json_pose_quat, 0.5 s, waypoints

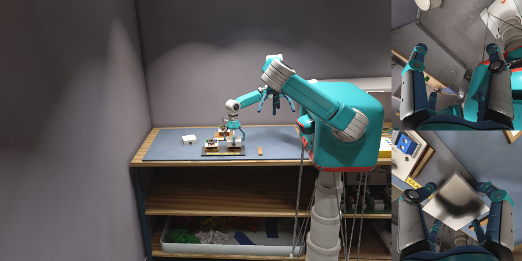R 461 -394 92, -1 1 -100, -100 0 1, 96, tips 0 -55 123, 54 0 123, 0 54 123, -55 0 123. L 272 60 426, 1 50 -87, -1 -87 -50, 126, tips 0 73 123, 73 0 123, 0 -73 123, -73 0 123. Base. Camera 446 1370 864, 13 -92 -37, -99 -11 -7
{"right": {"position": [0.461, -0.394, 0.092], "rotation": [0.003, -0.708, 0.707, 0.006], "gripper": 0.096, "thumb": [0.000, -0.055, 0.123], "index": [0.054, 0.000, 0.123], "middle": [0.000, 0.054, 0.123], "ring": [-0.055, 0.000, 0.123]}, "left": {"position": [0.272, 0.060, 0.426], "rotation": [0.256, -0.967, 0.005, -0.003], "gripper": 0.126, "thumb": [0.000, 0.073, 0.123], "index": [0.073, 0.000, 0.123], "middle": [0.000, -0.073, 0.123], "ring": [-0.073, 0.000, 0.123]}, "base": [0.000, 0.000, 0.000]}

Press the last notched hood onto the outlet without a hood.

{"right": {"position": [0.463, -0.399, 0.113], "gripper": 0.098, "thumb": [0.000, -0.056, 0.123], "index": [0.056, 0.000, 0.123], "middle": [0.000, 0.055, 0.123]}, "left": {"position": [0.271, 0.060, 0.426]}}
